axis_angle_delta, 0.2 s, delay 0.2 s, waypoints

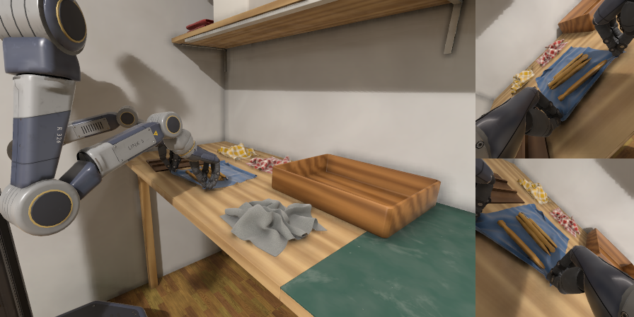R 425 -103 785, 10 2 -99, 98 17 10, 0, tips 13 45 124, 21 47 125, 2 48 126, -13 47 122, -28 49 109. L 402 107 781, 9 -2 -100, -98 17 -9, 0, tips 14 -44 123, 23 -49 125, 6 -50 127, -12 -47 122, -28 -49 109. Base. Camera 74 -766 1070, 56 78 -27, 81 -58 1

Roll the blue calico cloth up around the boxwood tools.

right position: 0.0 -0.1 -0.1; rotation: -0.13 0.99 -0.05 0.6; thumb: 0.6 2.6 -1.4; index: -0.2 -1.4 -0.7; middle: 0.3 -1.0 -0.5; ring: 0.0 0.0 0.0; little: 0.0 0.1 0.0
left position: 0.2 0.0 0.4; rotation: 0.32 0.95 0.03 0.6; thumb: 0.4 -2.5 -1.3; index: -0.4 1.7 -0.8; middle: -0.1 1.1 -0.6; ring: 0.0 0.0 0.0; little: 0.0 0.0 0.0
base: 0.0 0.0 0.0
